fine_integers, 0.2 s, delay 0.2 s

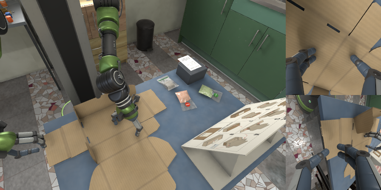R 465 -264 61, 3 58 -82, -1 82 58, 20, tips 0 -19 146, 12 18 146, -12 18 146. L 536 57 18, 2 -6 -100, 91 41 -1, 88, tips 0 53 145, 12 -51 145, -12 -52 146. Base. Camera 852 -83 640, -53 36 -77, 53 85 3
46482,-26442,6053,55,29668,9416,1990,0,-1924,14565,1152,1761,14633,-1152,1789,14647,53587,5651,1828,16797,25949,-620,8785,0,5308,14472,1152,-5141,14497,-1151,-5233,14641,0,0,0

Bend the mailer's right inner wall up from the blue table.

46109,-26971,5385,108,29772,9875,2003,0,-1877,14574,1152,1739,14655,-1151,1770,14650,53108,5892,450,16575,25977,-530,8797,0,5334,14510,1151,-5175,14705,-1151,-5141,14664,-1,8,0
